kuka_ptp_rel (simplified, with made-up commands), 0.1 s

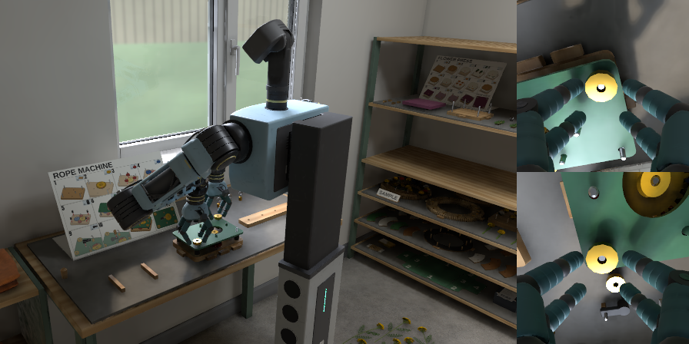R joints 82 33 -114 112 -108 67 -165, 366 -91 80, 0 0 -100, 35 94 0, 35, tips 18 -26 131, 19 26 131, -19 25 131, -19 -25 131. L joints 42 42 -82 128 -135 91 147, 289 97 80, 3 -1 -100, 45 89 1, 36, tips 18 26 131, 19 -26 131, -19 -25 131, -19 25 131. Torso joints 764. Base. Camera -686 1075 820, 56 -76 -34, -79 -61 4

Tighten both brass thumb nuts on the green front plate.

R: PTP_REL {A1 -0.10, A2 0.13, A3 0.07, A4 -0.01, A5 -0.04, A6 0.03, A7 0.80}
R: GRIP(24.2)
R: SET_thumb({thumb_x 0.0, thumb_y 5.4, thumb_z 0.0})
R: SET_index({index_x 0.0, index_y -5.5, index_z 0.0})
R: SET_middle({middle_x 0.0, middle_y -5.7, middle_z 0.0})
R: SET_ring({ring_x 0.0, ring_y 5.5, ring_z 0.0})
L: PTP_REL {A1 0.11, A2 -0.19, A3 -0.31, A4 0.04, A5 -0.30, A6 -0.02, A7 -0.58}
L: GRIP(22.5)
L: SET_thumb({thumb_x 0.0, thumb_y -6.0, thumb_z 0.0})
L: SET_index({index_x 0.0, index_y 5.9, index_z 0.0})
L: SET_middle({middle_x 0.0, middle_y 5.5, middle_z 0.0})
L: SET_ring({ring_x 0.0, ring_y -5.7, ring_z 0.0})
